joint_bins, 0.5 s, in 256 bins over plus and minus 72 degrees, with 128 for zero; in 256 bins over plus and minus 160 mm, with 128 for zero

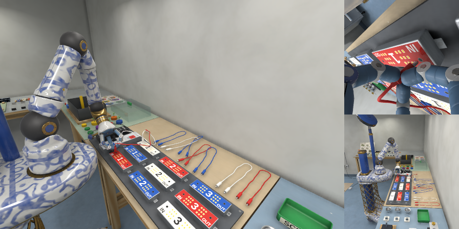R joints -23 30 13 138 -52 58 60, 314 -3 63, 1 -71 -70, 93 27 -26, 6, tips 0 -11 133, 8 4 128, -11 9 133. Torso joints 569. Base. Camera 53 -718 538, 62 69 -37, 75 -66 1

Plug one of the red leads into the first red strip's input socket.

128 131 126 127 125 126 129 0 128 128 128 128 128 128 128 128 128 128 128 128 128
